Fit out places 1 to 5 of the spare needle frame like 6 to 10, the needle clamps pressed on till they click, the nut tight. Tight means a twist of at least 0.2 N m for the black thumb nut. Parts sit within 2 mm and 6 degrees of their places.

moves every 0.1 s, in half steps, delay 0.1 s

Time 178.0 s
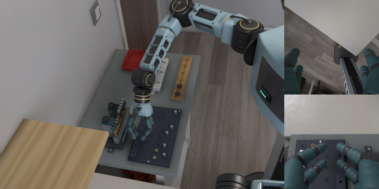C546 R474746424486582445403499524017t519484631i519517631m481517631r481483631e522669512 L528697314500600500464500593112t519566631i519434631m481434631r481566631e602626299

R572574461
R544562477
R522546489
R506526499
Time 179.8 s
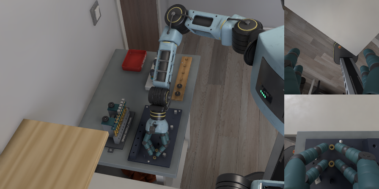C546 R485762418486582444403500524009t519488631i519513631m481513632r481486631e517674507 L528697314500600500464500593112t519566631i519434631m481434631r481566631e602626299

Rt500505500i500495500m500499499r500500499
Rt500505500i500495500r500500499
Rt500505500i500495500
Rt500501499i500497498m500493498r500506498
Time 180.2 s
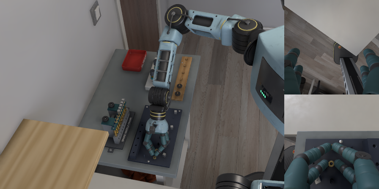C546 R485762418486582444403500524000t519493631i519508631m481513631r481486631e517674507 L528697314500600500464500593112t519566631i519434631m481434631r481566631e602626299

R502490500t500503498i500492496m500488496r500511497
R502476500t500501499i500496498m500492498r500507499
R491456506t500501499r500506498
R473440516
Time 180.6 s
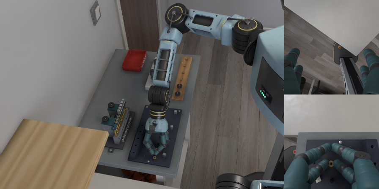C546 R485759418486582445403500524000t519494631i519507631m481510631r481487632e518673507 L528697314500600500464500593112t519566631i519434631m481434631r481566631e602626299

R448428527
R424424539
R408424549r500506498
R400424552
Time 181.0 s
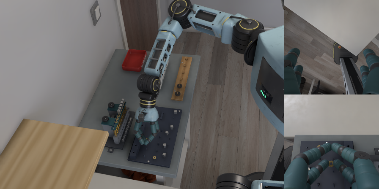C546 R474747423486582445403500524000t519493630i519507631m481511632r481487631e521670511 L528697314500600500464500593112t519566631i519434631m481434631r481566631e602626299

R398430553e490486492
R398442551e480486480
R405462545
R416484537
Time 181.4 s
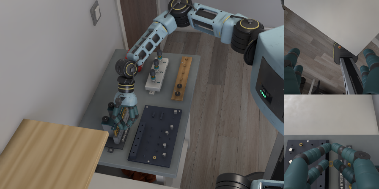C546 R455735432487582444403500523000t519493630i519507631m481510631r481487631e520668510 L528697314500600500464500593112t519566631i519434631m481434631r481566631e602626299

R440502526
hold
hold
R502498502
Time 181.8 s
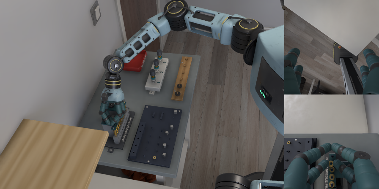C546 R445735437487582444403500523000t519493630i519507631m481510631r481487631e516668506 L528697314500600500464500593112t519566631i519434631m481434631r481566631e602626299

hold
R502498500
hold
R500504500
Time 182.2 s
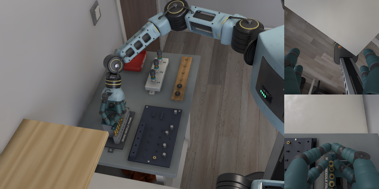C546 R445734437486582444403500524000t519493630i519507631m481510631r481487631e516668506 L528697314500600500464500593112t519566631i519434631m481434631r481566631e602626299

R500514500
R502520500
R502522500
R502518502
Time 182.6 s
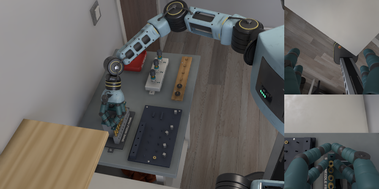C546 R445737437486582444403500524000t519493630i519507631m481510631r481487631e516669505 L528697314500600500464500593112t519566631i519434631m481434631r481566631e602626299

hold
hold
hold
hold
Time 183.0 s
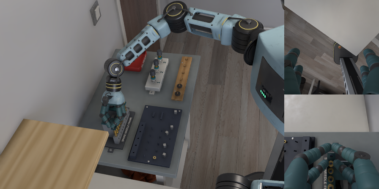C546 R445739437486582444403500524000t519493630i519507631m481510631r481487631e515670505 L528697314500600500464500593112t519566631i519434631m481434631r481566631e602626299

hold
hold
R502498500t500499500i500500499m500496498r500504498
Rt500494500i500506500m500502499r500500499
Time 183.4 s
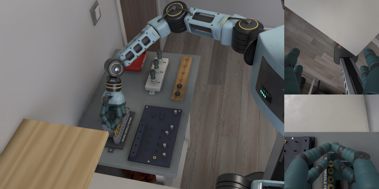C546 R445739437486582445403500524000t519493630i519507631m481510631r481487631e515670505 L528697314500600500464500593112t519566631i519434631m481434631r481566631e602626299

R502494500t500491501i500510501m500506500r500497500
R504480499t500492501i500509501m500506500r500497500
R507466496m500505500r500497500
R527458482m500502500
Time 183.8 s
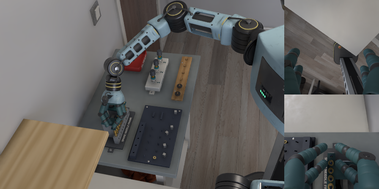C546 R445737437486582444403500524015t519484631i519515631m481516631r481484631e515669505 L528697314500600500464500593112t519566631i519434631m481434631r481566631e602626299

R552464463
R577496446
R593532435
R598560430e498504498
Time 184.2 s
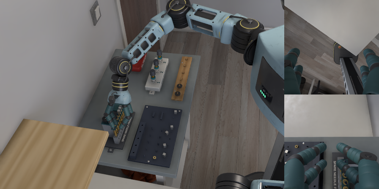C546 R454734430486582445403499524017t519483631i519517631m481517631r481483631e518667508 L528697314500600500464500593112t519566631i519434631m481434631r481566631e602626299

R598570430e490502490
R598574430
R597574434
R586576442
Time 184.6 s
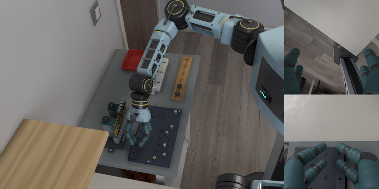C546 R472747417486582445403499524017t519483631i519517631m481517631r481483631e517668507 L528697314500600500464500593112t519566631i519434631m481434631r481566631e602626299

R570574453
R543564471
R522546488
R508526498
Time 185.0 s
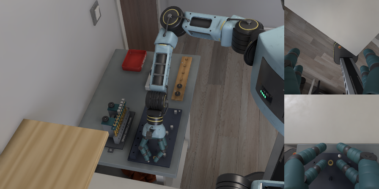C546 R483759409486582445403500524017t519483631i519517631m481517631r481483631e513672501 L528697314500600500464500593112t519566631i519434631m481434631r481566631e602626299

R502510502
hold
hold
Rt500506500i500494500m500495500r500505500
hold
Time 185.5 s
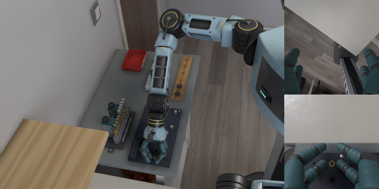C546 R483762409486582444403500524017t519483631i519517631m481517631r481483631e512673500 L528697314500600500464500593112t519566631i519434631m481434631r481566631e602626299

Rt500506500i500494500m500495500r500505500
Rt500506500i500494500m500495500r500505500
Rt500506500i500494500m500499500r500501500
Rt500505500i500494500
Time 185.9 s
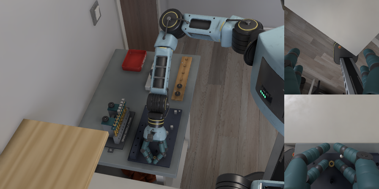C546 R483762409486582444403500524003t519491631i519510631m481513632r481487632e512673500 L528697314500600500464500593112t519566631i519434631m481434631r481566631e602626299

R502496502t500502499i500496498m500494498r500506498
R502484500t500504496i500492495m500489495r500512495
R498466502t500502498i500496497m500493497r500507497
R482448514i500497498m500494498
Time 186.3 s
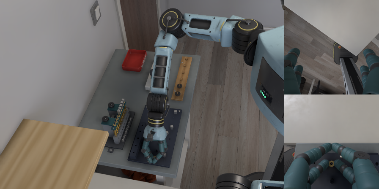C546 R483761409486582444403500524000t519494631i519506631m481511631r481488631e512673500 L528697314500600500464500593112t519566631i519434631m481434631r481566631e602626299

R462432526r500506498
R437426543t500502499
R417424555
R406426563
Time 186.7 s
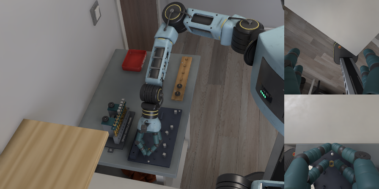C546 R477750413486582445403500524000t519494630i519507630m481511631r481488631e515669504 L528697314500600500464500593112t519566631i519434631m481434631r481566631e602626299

R403426564
R403436564
R404450562e489494488
R412474552e481496477
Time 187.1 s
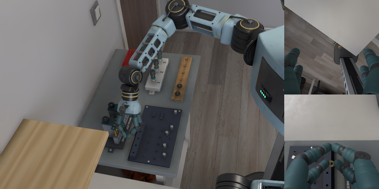C546 R459737425487582444403500524000t519494630i519507630m481511631r481488631e517667507 L528697314500600500464500593112t519566631i519434631m481434631r481566631e602626299

R429494541
R456504523
hold
hold
